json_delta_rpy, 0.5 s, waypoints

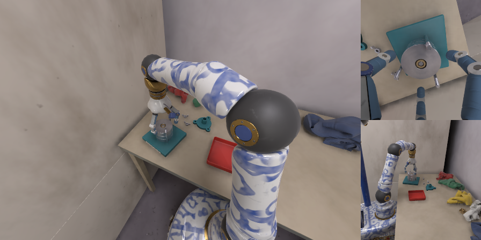R 396 299 116, 1 0 -100, -24 97 0, 103, tips 0 -59 147, 51 30 146, -52 30 147. Base. Camera 19 163 553, 67 10 -73, 15 -99 0

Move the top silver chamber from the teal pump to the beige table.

{"arm": {"position": {"x": -0.1, "y": 0.3, "z": -26.4}, "rotation": {"roll": 0.1, "pitch": -0.1, "yaw": 0.0}, "grip": 0.62, "thumb": {"thumb_x": 0.0, "thumb_y": 4.3, "thumb_z": 0.0}, "index": {"index_x": -9.4, "index_y": -5.6, "index_z": 0.0}, "middle": {"middle_x": 7.3, "middle_y": -4.8, "middle_z": 0.0}}}
